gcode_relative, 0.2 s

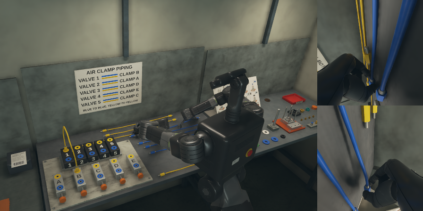R 499 -362 33, -20 -78 -59, 97 -24 -1, 2, tips 15 34 124, 16 58 126, 7 45 63, -10 43 56, -22 42 51. L 609 101 11, 20 81 -56, -97 22 -2, 0, tips 15 -38 123, 16 -60 125, 6 -44 63, -10 -42 57, -22 -42 51. Base. Camera -560 921 1110, 65 -56 -52, -63 -77 5

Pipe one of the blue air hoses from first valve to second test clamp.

T1 G91 G1 X4.0 Y-0.1 Z14.5 A1.6 B-0.6 C0.0 S0.0
T2 G91 G1 X-2.7 Y1.0 Z15.0 A-1.4 B1.1 C0.9 S0.0
T2 M100 (thumb) -0.2 1.1 0.7
T2 M100 (index) 0.1 -0.8 1.1
T2 M100 (middle) 0.0 -0.9 0.1
T2 M100 (ring) -0.9 -0.7 -0.9
